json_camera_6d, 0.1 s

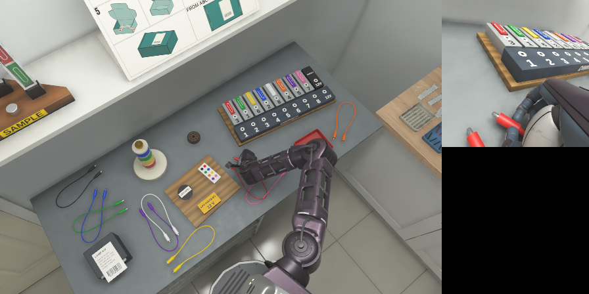R 77 56 1352, -32 26 91, 39 -84 38, 2, tips 14 28 90, 15 48 91, 5 37 53, -9 36 47, -18 35 42. Base. Camera 1261, -2 -42 -91
{"arm": {"position": [0.077, 0.056, 1.352], "rotation": [-0.863, -0.478, -0.163, 0.393, -0.838, 0.379], "gripper": 0.002, "thumb": [0.014, 0.028, 0.090], "index": [0.015, 0.048, 0.091], "middle": [0.005, 0.037, 0.053], "ring": [-0.009, 0.036, 0.047], "little": [-0.018, 0.035, 0.042]}, "base": [0.000, 0.000, 0.000]}

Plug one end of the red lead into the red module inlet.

{"arm": {"position": [0.076, 0.047, 1.333], "rotation": [-0.915, -0.380, -0.135, 0.303, -0.870, 0.390], "gripper": 0.000, "thumb": [0.018, 0.050, 0.075], "index": [0.020, 0.028, 0.075], "middle": [0.005, 0.037, 0.054], "ring": [-0.009, 0.035, 0.048], "little": [-0.018, 0.034, 0.043]}, "base": [0.000, 0.000, 0.000]}
